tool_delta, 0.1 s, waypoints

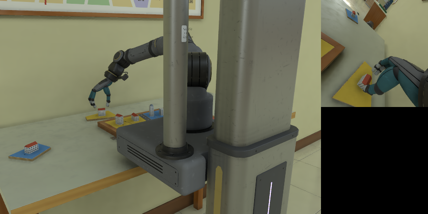R -259 321 1198, 0 100 0, -93 0 -36, 41, tips 12 13 105, 18 66 105, 3 66 106. Base. Camera 378, 0 27 96, 100 0 0

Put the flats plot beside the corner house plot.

R501499526500500500495t500504500i500498500m500497500 B500501500
